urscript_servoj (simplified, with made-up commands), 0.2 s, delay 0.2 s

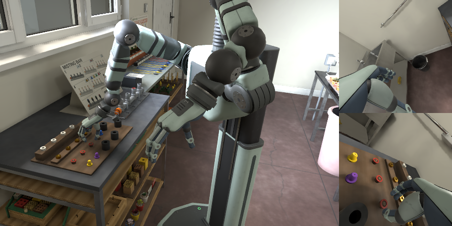R joints 119 -9 -18 117 -17 36 4, 492 -250 47, 4 -1 -100, 100 -6 4, 31, tips 13 18 104, 20 61 105, 5 61 105, -9 34 55. L joints 160 -14 -62 125 -56 -16 -18, 407 353 344, 0 0 -100, -100 0 0, 81, tips 13 10 103, 18 -89 104, 3 -89 105, -11 -90 102. Torso joints 709. Base. Camera 631 789 662, -40 -81 -43, -91 42 5
right: servoj([2.0743, -0.1486, -0.3112, 2.0419, -0.2986, 0.6329, 0.0634])
right: rq_move(157)
right: set_thumb([0.013, 0.018, 0.104])
right: set_index([0.020, 0.061, 0.105])
right: set_middle([0.005, 0.061, 0.105])
right: set_ring([-0.009, 0.034, 0.055])
left: servoj([2.7982, -0.2469, -1.0762, 2.1835, -0.9827, -0.2787, -0.3074])
left: rq_move(0)
left: set_thumb([0.013, 0.010, 0.103])
left: set_index([0.018, -0.089, 0.104])
left: set_middle([0.003, -0.089, 0.105])
left: set_ring([-0.011, -0.090, 0.102])
set_torso([0.709])
set_base([0.000, 0.000, 0.0000])

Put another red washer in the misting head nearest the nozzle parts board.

right: servoj([2.0144, -0.1418, -0.2984, 2.0102, -0.2762, 0.6644, 0.0775])
right: set_thumb([0.012, 0.017, 0.104])
right: set_index([0.020, 0.062, 0.105])
right: set_ring([-0.009, 0.034, 0.056])
set_base([0.000, 0.000, 0.0002])
